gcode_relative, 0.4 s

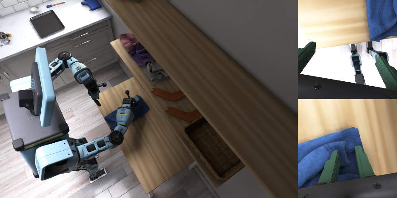R 645 37 838, 48 34 -81, 87 -5 50, 29. L 380 139 974, 7 -1 -100, -37 -93 -2, 110. Base. Camera 322 -699 2236, 26 43 -87, 85 -53 -1

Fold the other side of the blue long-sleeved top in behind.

T1 G91 G1 X-5.8 Y-6.6 Z38.0 A-0.1 B0.4 C-0.5 S41.7
